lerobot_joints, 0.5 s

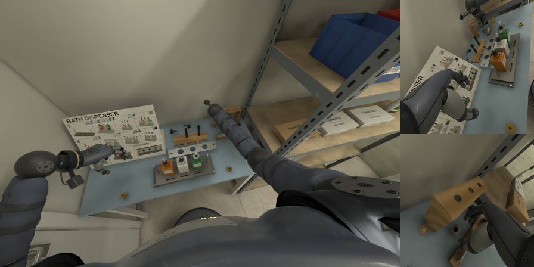R joints 33 11 -26 64 -14 -90 88, 607 -291 67, -1 0 -100, 32 -95 0, 45, tips 15 17 124, 24 77 125, 6 77 125, -10 41 66, -22 39 59. L joints -4 44 5 125 63 -79 -21, 411 275 216, 0 0 -100, -71 71 0, 62, tips 15 -8 125, 24 -85 125, 6 -85 125, -10 -40 66, -21 -39 60. Torso joints 898. Base. Camera 121 -17 739, 56 -13 -82, -23 -97 0
{"right_j1.pos": 33.1, "right_j2.pos": 11.5, "right_j3.pos": -25.9, "right_j4.pos": 64.2, "right_j5.pos": -13.9, "right_j6.pos": -90.4, "right_j7.pos": 88.3, "right_grip.pos": 47, "right_thumb_x.pos": 14.5, "right_thumb_y.pos": 16.8, "right_thumb_z.pos": 124.1, "right_index_x.pos": 24.2, "right_index_y.pos": 77.0, "right_index_z.pos": 125.4, "right_middle_x.pos": 6.3, "right_middle_y.pos": 76.5, "right_middle_z.pos": 125.1, "right_ring_x.pos": -9.9, "right_ring_y.pos": 40.6, "right_ring_z.pos": 65.8, "right_little_x.pos": -21.6, "right_little_y.pos": 39.4, "right_little_z.pos": 59.3, "left_j1.pos": -4.3, "left_j2.pos": 43.7, "left_j3.pos": 4.6, "left_j4.pos": 124.7, "left_j5.pos": 62.7, "left_j6.pos": -78.5, "left_j7.pos": -21.3, "left_grip.pos": 64, "left_thumb_x.pos": 15.1, "left_thumb_y.pos": -8.2, "left_thumb_z.pos": 124.5, "left_index_x.pos": 24.2, "left_index_y.pos": -85.2, "left_index_z.pos": 125.4, "left_middle_x.pos": 6.3, "left_middle_y.pos": -84.9, "left_middle_z.pos": 125.2, "left_ring_x.pos": -10.3, "left_ring_y.pos": -40.2, "left_ring_z.pos": 66.4, "left_little_x.pos": -21.4, "left_little_y.pos": -39.1, "left_little_z.pos": 59.8, "t1.pos": 898.0, "forward.pos": 0.0, "left.pos": 0.0, "turn_left.pos": 0.0}

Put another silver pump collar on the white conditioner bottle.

{"right_j1.pos": 34.7, "right_j2.pos": 9.7, "right_j3.pos": -25.4, "right_j4.pos": 57.0, "right_j5.pos": -15.5, "right_j6.pos": -87.5, "right_j7.pos": 92.7, "right_grip.pos": 47, "right_thumb_x.pos": 14.6, "right_thumb_y.pos": 16.6, "right_thumb_z.pos": 124.1, "right_index_x.pos": 24.2, "right_index_y.pos": 77.1, "right_index_z.pos": 125.4, "right_middle_x.pos": 6.3, "right_middle_y.pos": 75.9, "right_middle_z.pos": 125.0, "right_ring_x.pos": -9.9, "right_ring_y.pos": 40.8, "right_ring_z.pos": 66.0, "right_little_x.pos": -21.4, "right_little_y.pos": 39.4, "right_little_z.pos": 58.9, "left_j1.pos": -4.2, "left_j2.pos": 43.7, "left_j3.pos": 4.6, "left_j4.pos": 124.6, "left_j5.pos": 62.7, "left_j6.pos": -78.6, "left_j7.pos": -21.3, "left_grip.pos": 64, "left_thumb_x.pos": 15.0, "left_thumb_y.pos": -8.5, "left_thumb_z.pos": 124.5, "left_index_x.pos": 24.2, "left_index_y.pos": -86.0, "left_index_z.pos": 125.4, "left_middle_x.pos": 6.3, "left_middle_y.pos": -84.8, "left_middle_z.pos": 125.2, "left_ring_x.pos": -10.4, "left_ring_y.pos": -40.3, "left_ring_z.pos": 65.8, "left_little_x.pos": -21.1, "left_little_y.pos": -39.1, "left_little_z.pos": 60.0, "t1.pos": 898.0, "forward.pos": 0.0, "left.pos": 0.0, "turn_left.pos": 0.0}
